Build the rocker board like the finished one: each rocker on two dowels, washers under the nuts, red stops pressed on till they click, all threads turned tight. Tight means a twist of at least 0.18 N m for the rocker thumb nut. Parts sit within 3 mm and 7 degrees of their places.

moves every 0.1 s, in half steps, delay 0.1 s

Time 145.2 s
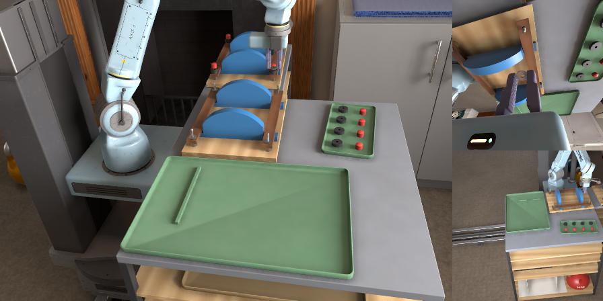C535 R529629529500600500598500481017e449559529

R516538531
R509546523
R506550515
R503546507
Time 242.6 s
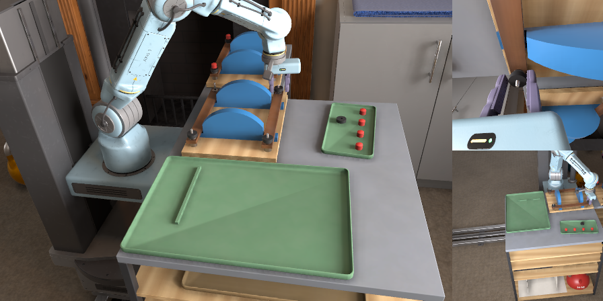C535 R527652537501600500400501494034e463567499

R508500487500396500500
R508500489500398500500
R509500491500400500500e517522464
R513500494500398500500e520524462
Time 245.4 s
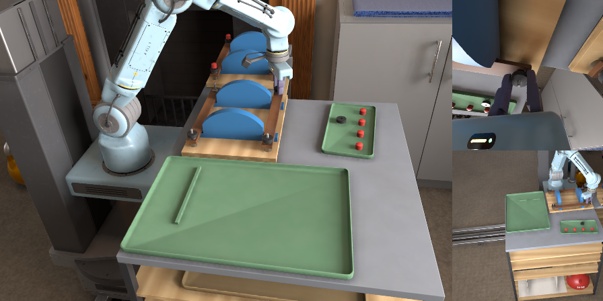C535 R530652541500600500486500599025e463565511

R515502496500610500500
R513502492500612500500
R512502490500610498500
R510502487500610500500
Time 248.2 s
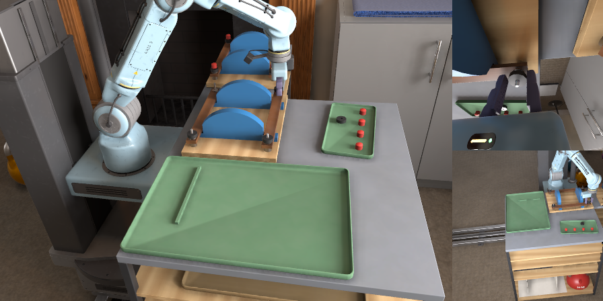C535 R531652541501600500496500600034e464565511

R487500494500394500500
R489500490500394500500
R492500489500392500500
R494500487500394500500
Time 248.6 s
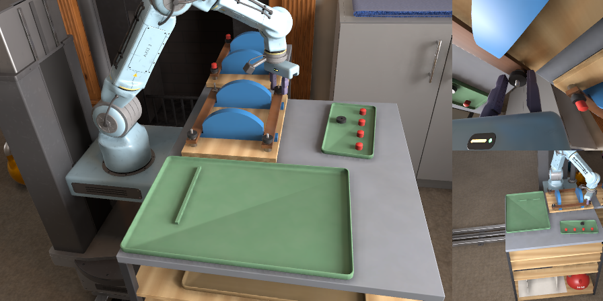C535 R528652540500600500425500566034e463565506

R494500487500394498500
R498500486500394498500e505510462
R502500484500394500500e510514461
R506500485500396500500e511516463
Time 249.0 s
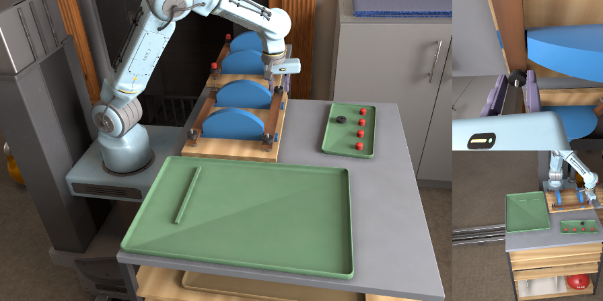C535 R527652537501600500400501491034e463566499

R508500489500396500500e513518465
R510500489500398500500e515520468
R511500492500398500500e514520470
R511500493500398500500e518522470
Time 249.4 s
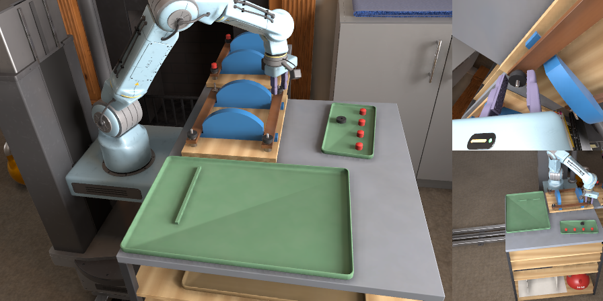C535 R529652534501600500436501423034e466570491

R510500497500412500466e524532461
R508500503500452500500e518526472
R503502505
hold
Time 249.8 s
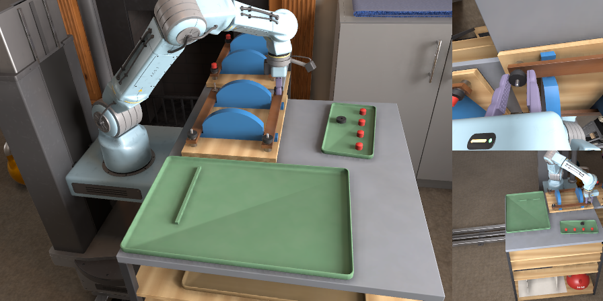C535 R531652534501600501491501400027e470576484

R500500500500500500500
hold
hold
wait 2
R494502499500544500500e486476528
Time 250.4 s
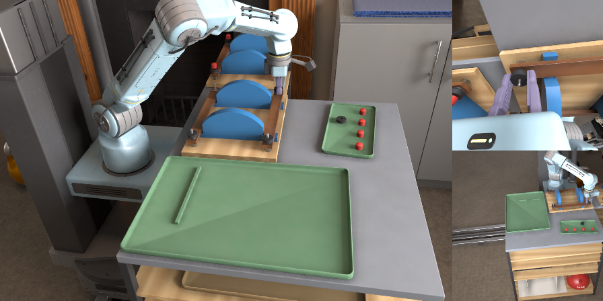C535 R531652534501600500492501400025e471576484

R490502501500586500500
R489502505500602500500
R491502507500602500500
R493502507500604500500
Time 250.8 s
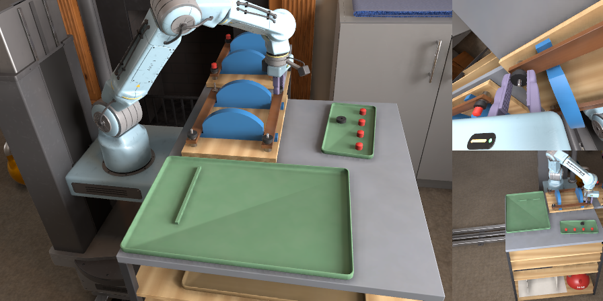C535 R529652535501600500444501417025e467571490

R495502509500604500500
R497502510500606500500
R498502512500606500500
R500502512500606500500
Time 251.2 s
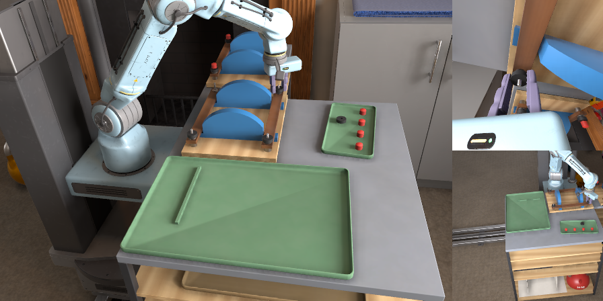C535 R528652537501600500402501481025e464567498

R503502510500606500500e498496526
R507502511500606500500
R509502509502606500500
R509502507502606500500
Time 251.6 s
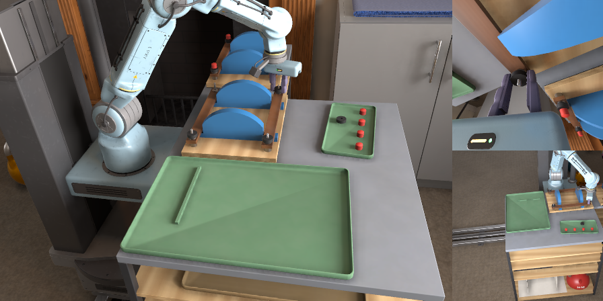C535 R528652539501600500418501558025e463566505

R511502506500606500500
R514502504500608500500
R514502500502608500500
R514502498502610500500
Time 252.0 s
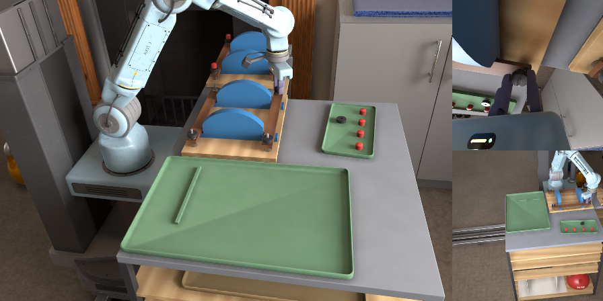C535 R530652540501600500486500599025e463565511

R513502496502610500500
R513502494502612500500
R511502492500610500500e504502515
R510502489500612500500
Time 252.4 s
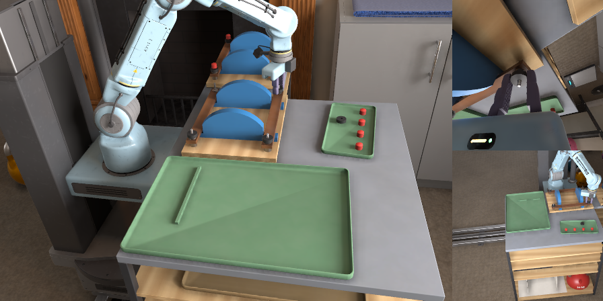C535 R533652540501600500564500577025e463565517

R506502487500612500500
R504502486500610500500
R502502486500610500500
R498502486500612500500
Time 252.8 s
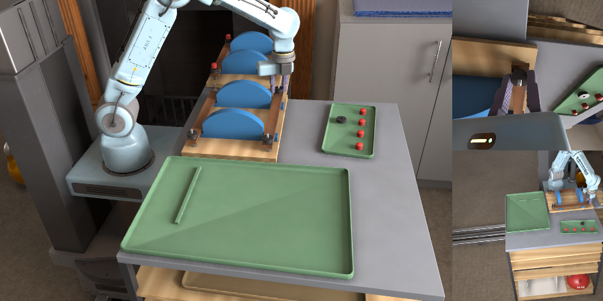C535 R534652538500600500600500503025e463565521

R496502487500610500500
R493502489500600500500
R495502493500562500500
R499502496500520500510
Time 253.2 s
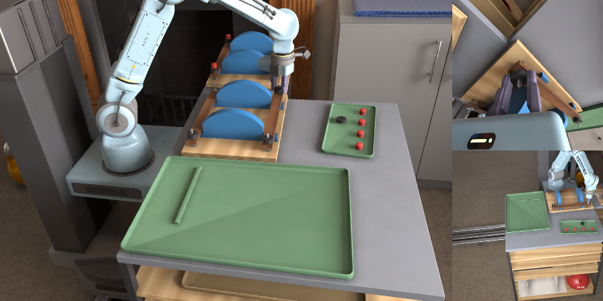C535 R533652535500600500571500429025e461564525

R501502496500502500509
R503502496500488500500
R508500503500448500500
R511500508500408500500
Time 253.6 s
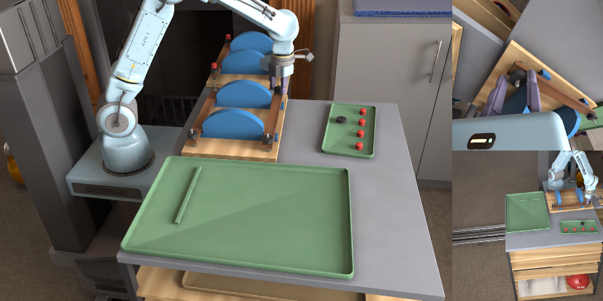C535 R533652535500600500566500425034e461564525

R508500511500390500500e512504473
R504500515500388500500
R500500516500388500500
R498500516500390500500
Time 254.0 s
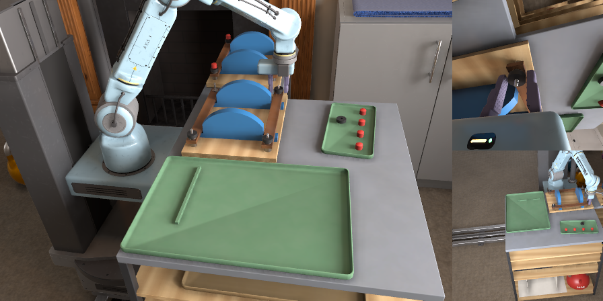C535 R535652537501600500600499492034e464565521

R494500513500390500500
R492500513500390500500
R488500510500388500500
R487500508500388500500
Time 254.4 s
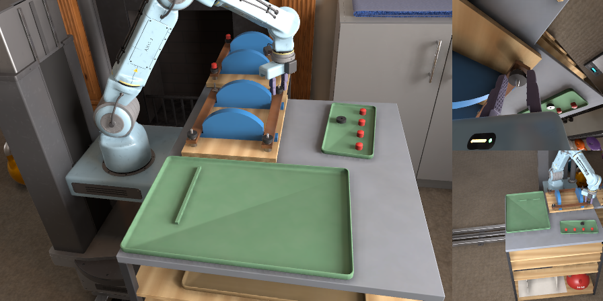C535 R534652540501600500572499569034e464565517

R487500506500388500500
R486500502500390500500e498500471
R484500498500392500500e498500469
R486500496500394500500e496500471
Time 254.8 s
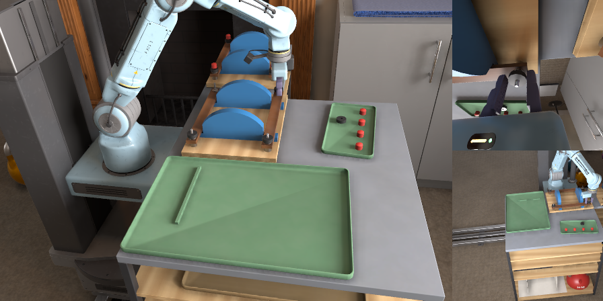C535 R531652541500600500496500600034e464565512

R489500494500394500500e496502473
R489500490500394500500e496502471
R490500488500394498500e499502467
R494500487500396500500
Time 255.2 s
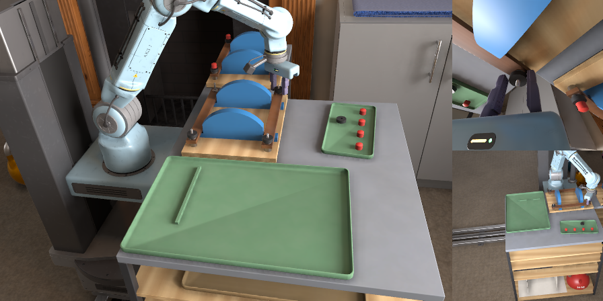C535 R528652540500600500425500566034e463565506

R496500487500394500500
R500500488500394500500
R500500486500394500500
R504502484500394500500
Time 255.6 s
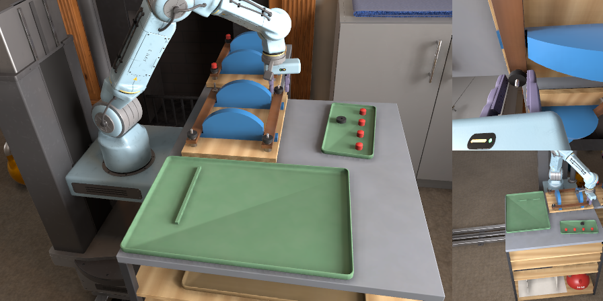C535 R527652537501600500400501492034e464567499

R508500487500396500500
R510500489500398500500
R511500492500398500500e517522464
R513500494500398500500e522532457
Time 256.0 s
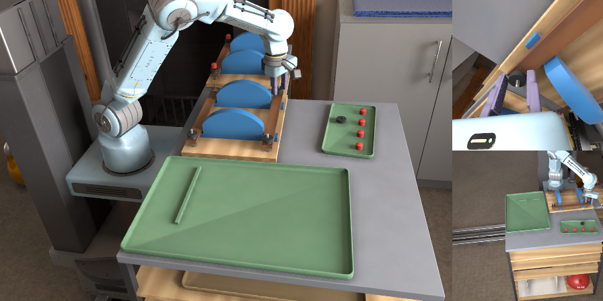C535 R528652534501600500436500423034e466570492

R512500498500412500466e529542450
R508500503500450500500e521530467
R503500505
hold
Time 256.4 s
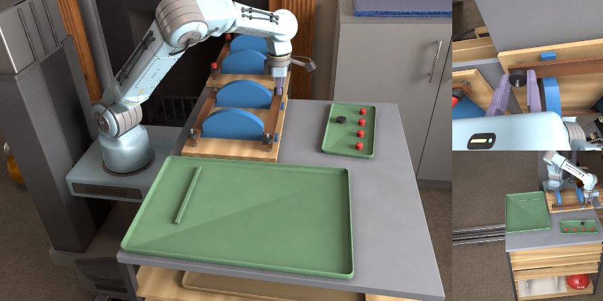C535 R531652534501600500491500400026e471577483

hold
hold
hold
R494502501500542500500e484478526
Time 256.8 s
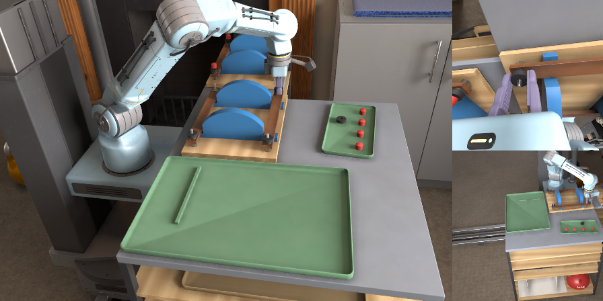C535 R531652534501600500491500400025e471577483

R490502503500586500500
R489502505500600500500
R489502507500602500500
R491502509500604500500
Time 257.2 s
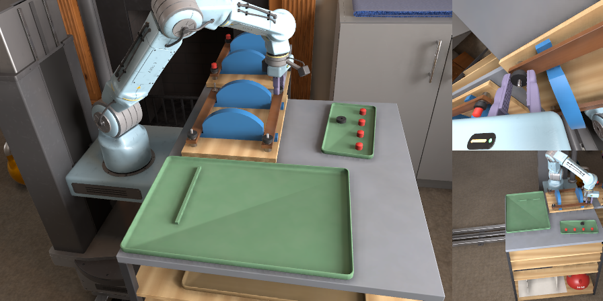C535 R529652535501600500444501417025e468572489

R493502509500604500500
R496502512502606500500
R498502512502606500500
R500502512500606500500
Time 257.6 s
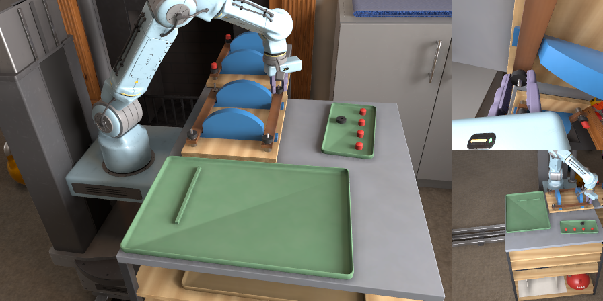C535 R528652537501600500402501482025e465568496

R504502513500606500500
R507502511500606500500e502496527
R509502509500606500500
R511502508502606500500
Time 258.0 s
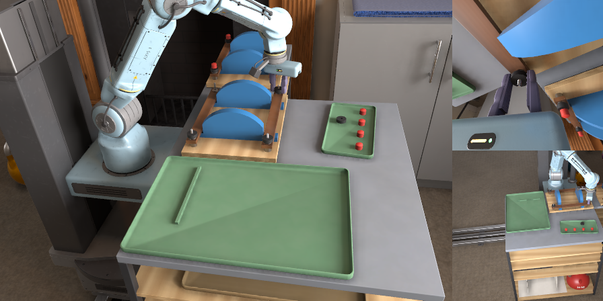C535 R528652539501600500419501558025e464566503

R511502506502606500500
R514502504500606500500
R514502502500608500500
R514502498502610500500
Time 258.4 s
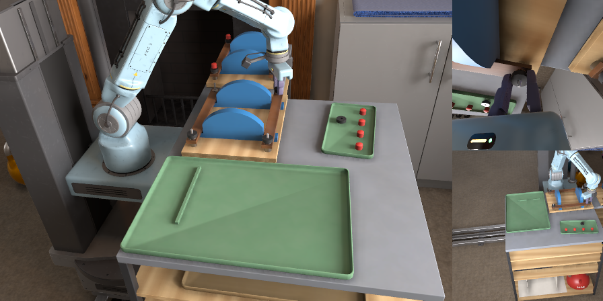C535 R530652540501600500486500599025e464565510

R515502496502610500500
R513502494502610500500
R512502490500612500500e502502514
R510502487500612500500
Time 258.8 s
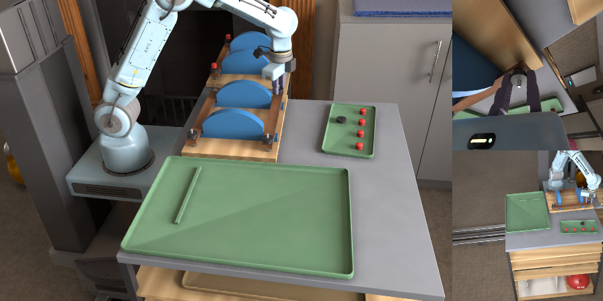C535 R533652540501600500564500577025e464565516

R508502487500612500500
R504502486500612500500
R502502486500612500500
R498502486500610500500
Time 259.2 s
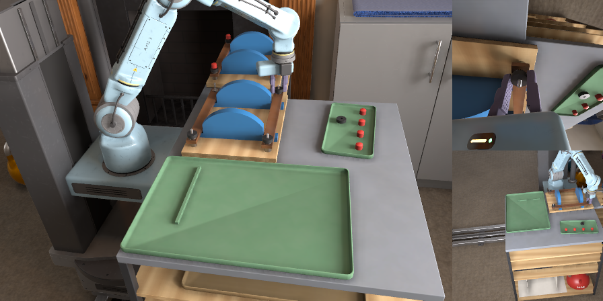C535 R534652538500600500600500502025e463565520

R496502485500610500500
R494502487500600500500
R495502491500560500500
R499502496500520500510
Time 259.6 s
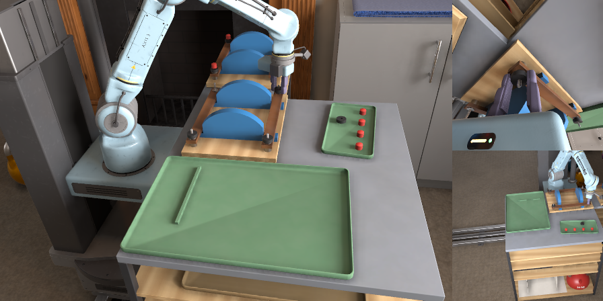C535 R533652535500600500571500429025e461564524

R501502496500502500509
R503502496500488500500
R506500503500448500500
R509498507500408500500e512504475
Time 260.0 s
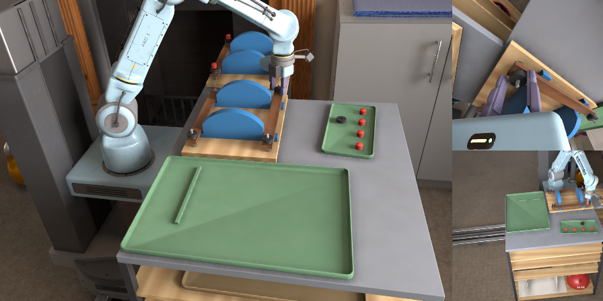C535 R533653535500600500566500425034e461564524

R508498511500390500500
R506500513500388500500
R502502516500388500500
R498500516500390500500
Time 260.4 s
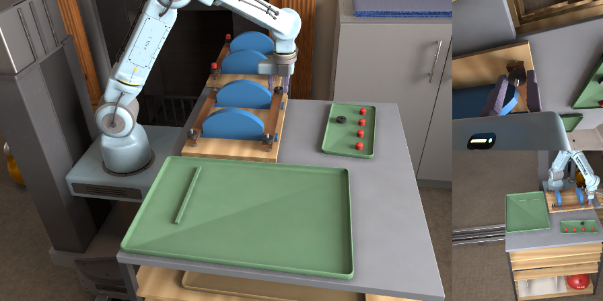C535 R535652537501600500600499493034e464565520

R494500515500390500500
R492500513500390500500
R488500510500388500500
R487500508500388500500
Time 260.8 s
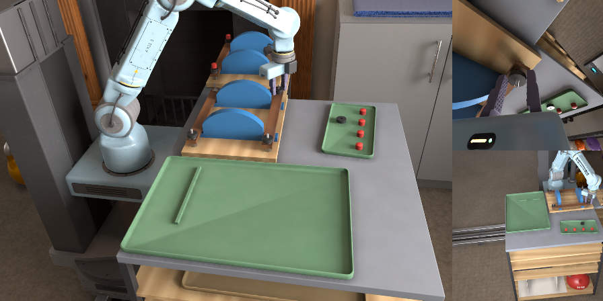C535 R534652540501600500572499569034e464566516

R487500504500390500500e498500471
R486500502500392500500e498500469
R484500498500392500500e496500471
R486500496500392500500e496500473
